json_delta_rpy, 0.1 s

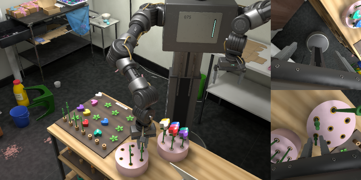R 611 -258 104, -1 -1 -100, 26 -97 0, 22. L 365 131 321, 0 0 -100, 0 -100 0, 110. Camera 1430 -232 1043, -80 -6 -60, -7 100 0

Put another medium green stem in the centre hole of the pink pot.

{"right": {"position": {"x": 0.0, "y": 0.1, "z": 8.3}}}
